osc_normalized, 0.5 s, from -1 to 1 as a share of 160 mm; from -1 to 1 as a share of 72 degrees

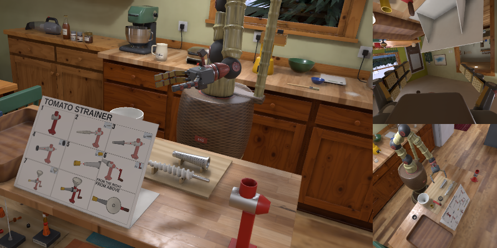R 540 -48 316, 76 -62 -18, 65 75 12, 132. Base. Camera 1537 416 641, -87 -32 -39, -38 92 9

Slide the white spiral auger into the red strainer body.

[-0.003, -0.009, 0.001, 0.000, 0.000, 0.000, -1.00, 0.031, 0.165, 0.011]
